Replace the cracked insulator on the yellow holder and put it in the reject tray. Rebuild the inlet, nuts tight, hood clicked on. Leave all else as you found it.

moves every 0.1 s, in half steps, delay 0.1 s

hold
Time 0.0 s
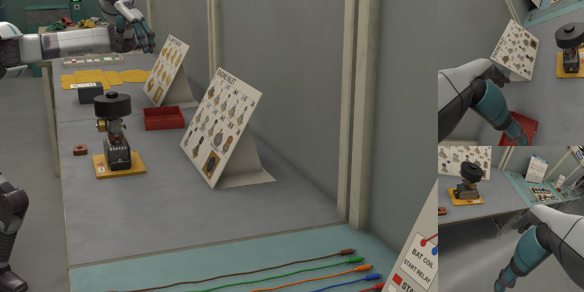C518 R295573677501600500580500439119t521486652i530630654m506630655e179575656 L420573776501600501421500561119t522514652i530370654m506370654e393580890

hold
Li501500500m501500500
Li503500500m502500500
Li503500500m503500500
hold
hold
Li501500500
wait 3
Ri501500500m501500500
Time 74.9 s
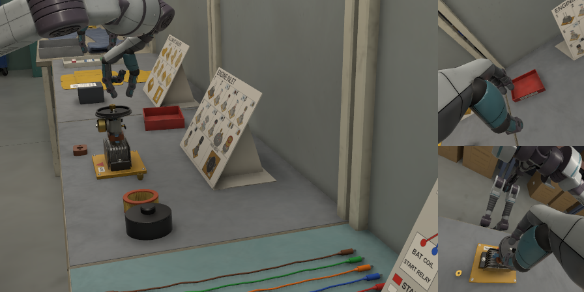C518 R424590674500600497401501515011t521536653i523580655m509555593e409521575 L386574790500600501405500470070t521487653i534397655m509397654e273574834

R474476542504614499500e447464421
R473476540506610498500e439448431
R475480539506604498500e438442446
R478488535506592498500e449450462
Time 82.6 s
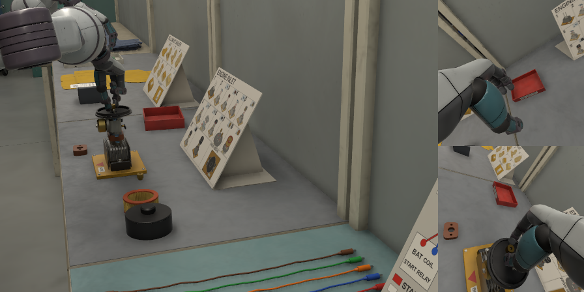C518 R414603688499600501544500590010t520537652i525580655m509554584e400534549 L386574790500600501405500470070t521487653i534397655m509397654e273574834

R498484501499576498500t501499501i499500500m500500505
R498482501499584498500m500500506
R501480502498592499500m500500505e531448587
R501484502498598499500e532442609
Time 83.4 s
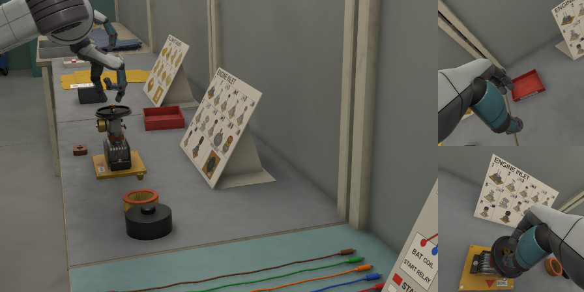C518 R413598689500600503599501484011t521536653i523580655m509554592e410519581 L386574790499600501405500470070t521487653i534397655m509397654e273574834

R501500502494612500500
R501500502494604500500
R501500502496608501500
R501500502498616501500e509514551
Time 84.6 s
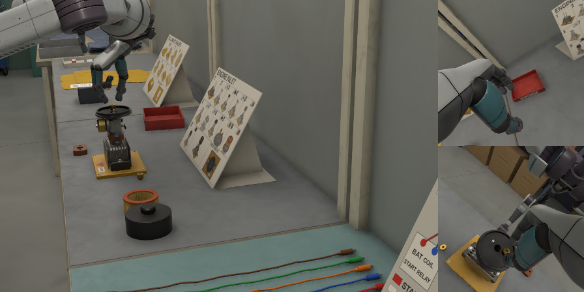C518 R414598689501600498408501460011t521536653i523580655m509554592e415522599 L386574790500600501405500470070t521487653i534397655m509397654e273574834

R501500498505626503500
R501500498504626501500e456480377
R499506496504624501500
R499514498504622499500t500502500i500499500
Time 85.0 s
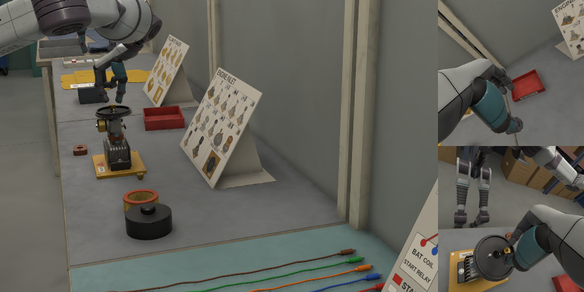C518 R414598689500600497412501547011t521536653i523580655m509554592e409520578 L386574790500600501405500470070t521487653i534397655m509397654e273574834

R499518498506610498500t500505500i500496500e439448423
R499514498506592498500t500505500i501495500e441432455
R498512501506580498500t500503499i500498499e440408491
R498510501504558499500t501505498i501494498m500500498e451416511
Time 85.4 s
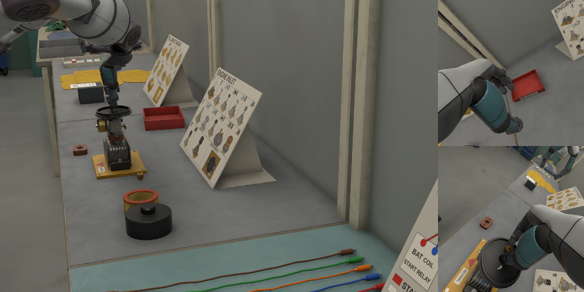C518 R414601689499600498471501596006t521540653i523578655m509554592e398508563 L386574790500600501405500470070t521487653i534397655m509397654e273574834

R499504498503528497500t501510497i501490497m500499496
Rt502513496i502488497
Rt502513496m500500496
R502500499500500500500m500500496
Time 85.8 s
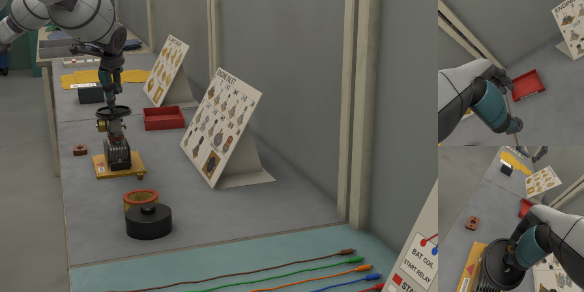C518 R414602689499600500497500600003t521541653i524575654m509554589e391497565 L385574790500600501405500470070t521487653i534397655m509397654e273574834

R501500502500482500500i502488496m500500496
R501502502500454500500m500500496
R504502499500434500500
R504502499501422502500m500500496
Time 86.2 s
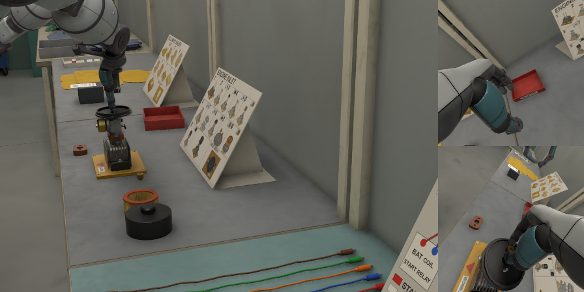C518 R414602689500600500482500598003t521541652i524575654m509554584e395505563 L385574790500600501405500470070t521487653i534397655m509397654e273574834

R502502501499404502500
R501502504499390502500e562558579
R501502504498380501500t501511497m500501498
R501500504498376501500
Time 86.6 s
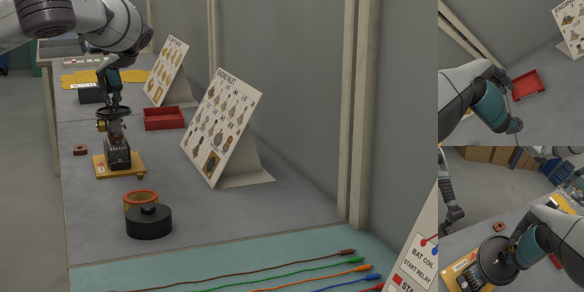C518 R414602689500600500425500566002t522543652i524576654m509554581e407521570 L386574790500600501405500470070t521487653i534397655m509397654e273574834

R499500502496376501500e540516624
R499500502496376501500
R499500502496376499500e519496615
R499500502496374499500
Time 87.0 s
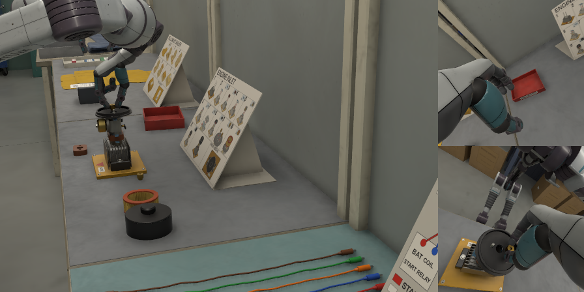C518 R414602689499600501401500484003t522542652i524576654m509555579e416526592 L386574790499600501405500470070t521487653i534397655m509397654e273574834

R499500502495374497500e505488581
R498500501497376497500
R498500501497376497500e497486538
R498500501498376499500
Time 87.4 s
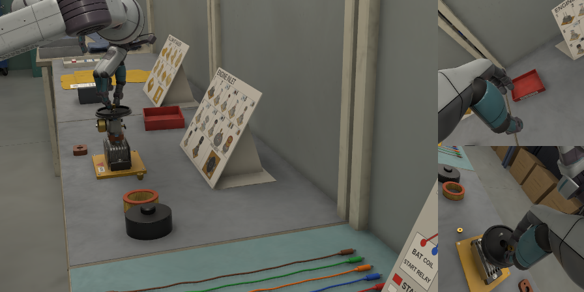C518 R414603689500600501452501413003t522542652i524576654m509555579e417525607 L386574790499600501405500470070t521487653i534397655m509397654e273574834

R498500499498376499500e495484495
R499500498499376498500
R499500498499376498500e491484449
R499500498501376498500
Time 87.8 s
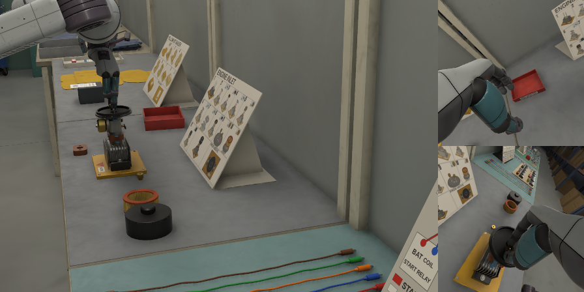C518 R413603689499600500538500407003t522542652i524576654m509555579e416523607 L386574790500600501405500470070t521487653i534397655m509397654e273574834

R499500498501374498500e482492399
R499502496502376499500
R499502496502380499500e472520361
R499502498504384501500
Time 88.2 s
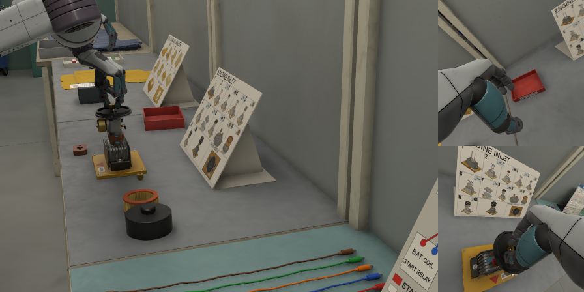C518 R413603689500600499596500472003t522542652i524576654m509555579e413522588 L385574790500600501405500470070t521487653i534397655m509397654e273574834

R499502498504392501500e461540364
R501502498504400501500
R501502498504406501500t501507498i501493498m500501500e454516402
R502502499504416501500t500501500i500499500m500501500e460506426
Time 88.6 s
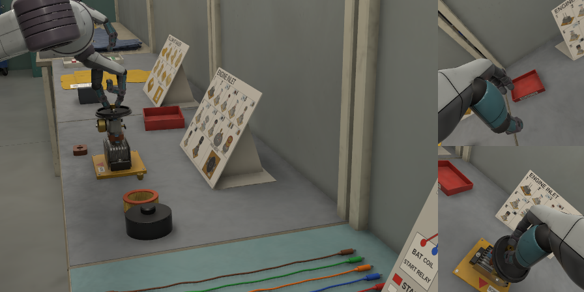C518 R414602689500600499588500547003t522542652i524576654m509555579e406529562 L386574790500600501405500470070t521487653i534397655m509397654e273574834

R500502500504426501500t500499500i500501500m500499500
R502502499503430503500m500499500e482518461
R504502499503452503500t499499500
Rt500499500i500501500
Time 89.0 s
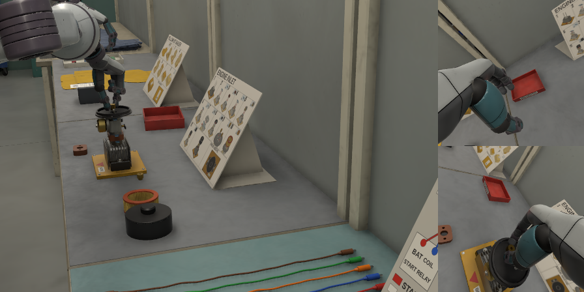C518 R414603688500600499549500587005t522541653i524578654m509555579e400530551 L385574790500600501405500470070t521487653i534397655m509397654e273574834

R500498500502496501500i500501500
Rt500499500
hold
R501500502500502500500t500499500i500499500m500500501
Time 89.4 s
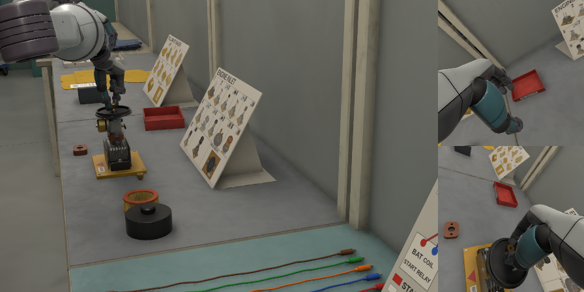C518 R414602688500600501541500591007t522540653i524579654m509555579e400531550 L386574790500600501405500470070t521487653i534397655m509397654e273574834

R498498501500524500500t500498500i499500500m500499507e507516504
R498492501500552500500t499497500i499501500m500500507e516524512
R498488501500570500500m500500506
R498484501499580498500
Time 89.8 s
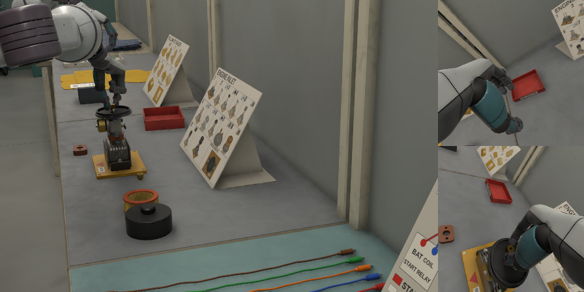C518 R414602688499600501557500582009t522538653i523579654m509554585e401534550 L386574790500600501405500470070t521487653i534397655m509397654e273574834

R499482502498588499500m500500503
R499482502498594499500e531444597
R499488502498602499500m499500503e533438620
R499494502497610497500m499500503e534444640
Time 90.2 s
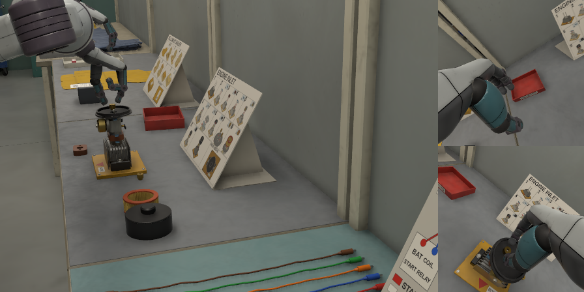C518 R413598688499600502594501535010t521536653i523580654m509554588e406528564 L386574790499600501405500470070t521487653i534397655m509397654e273574834

R501498504495616497500
R501500504494620500500m500500503e527472646
R499500504494616500500e526500625
R499498502494608500500
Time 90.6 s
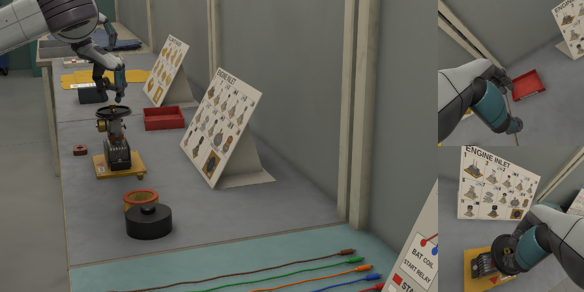C518 R413598689500600503589502455010t521536653i523580654m508554591e413520590 L386574790499600501405500470070t521487653i534397655m509397654e273574834

R501500502496604499500
R502500501496610499500e508504562
R501502502496620501500e504500547
R501500502496624501500
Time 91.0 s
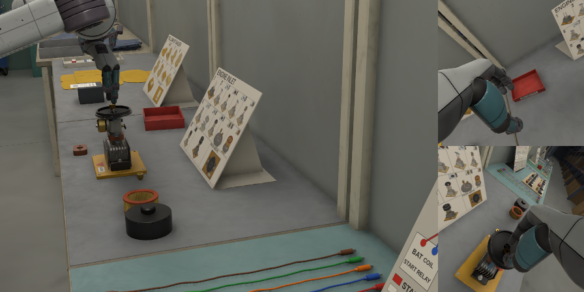C518 R413598689501600501531501405010t521536653i523580654m508554593e416522606 L386574790499600501405500470070t521487653i534397655m509397654e273574834

R502500501498624501500e503508503
R502500499499624502500
R503500497501624502500e499506457
R503502497501624502500
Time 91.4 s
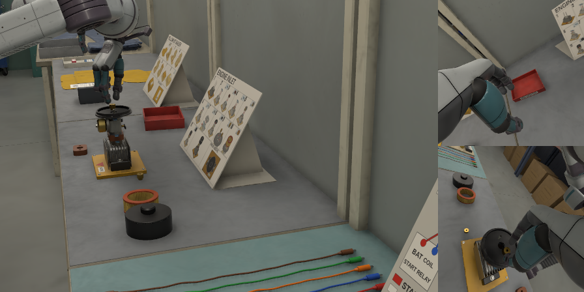C518 R413598689502600499445500416010t521536653i523580654m508554593e417523607 L386574790500600501405500470070t521487653i534397655m509397654e273574834

R502500499501624502500e490500420
R502500499502626501500
R501498498502626501500
R501498496504624501500e465492379
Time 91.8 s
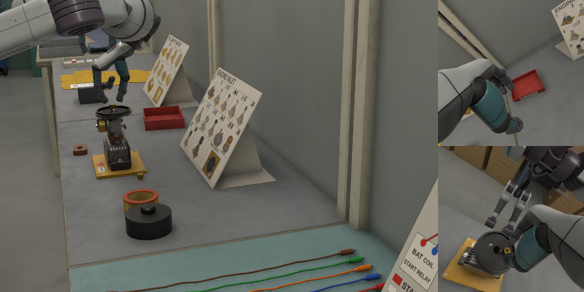C518 R414598689501600498400501490010t521536653i523580654m508554593e415523592 L386574790500600501405500470070t521487653i534397655m509397654e273574834

R501502496504624501500
R499510498504622501500e444468388
R499516498504616501500t500501500e439452408
R499516498506600498500t500504500i500497500
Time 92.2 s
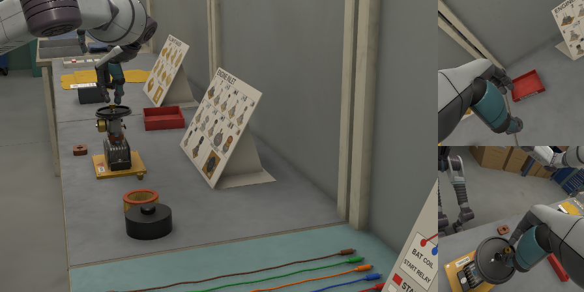C518 R414599689499600497430501571010t521536653i523580654m508554593e406519570 L386574790500600501405500470070t521487653i534397655m509397654e273574834

R498514499506586498500
R498514501504576499500i500496500
R500508500501550498500t500499500i500499500
R500502500501520498500t501504499i501495499m500500498
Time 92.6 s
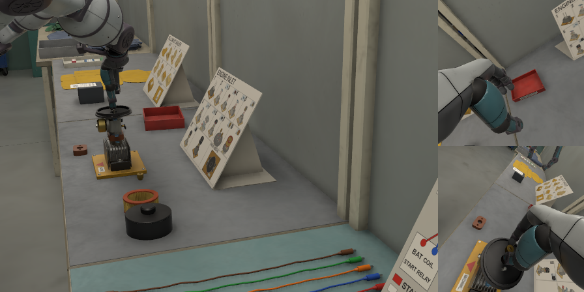C518 R414602689498600500488500599006t521540653i523578655m508554593e395504563 L386574790500600501405500470070t521487653i534397655m509397654e273574834

Rt501509497i501491497m500499496
Rt502512496i502489496
Rt501511497m500500496
Rt501511498i502488497m500500496
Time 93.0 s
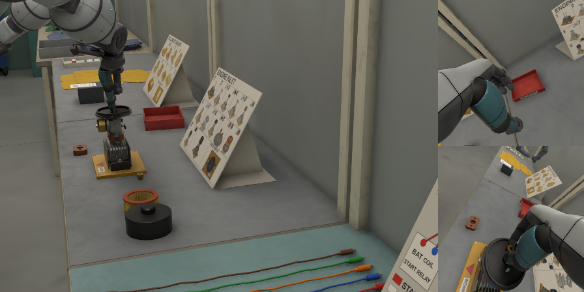C518 R414603689499600500497500600003t522542652i524576654m509553590e392499564 L386574790500600501405500470070t521487653i534397655m509397654e273574834

R500500500500488500500m500500496
R500500500500460500500m500500496
R502502499500440500500t501511496m500500496
R502502499501428502500
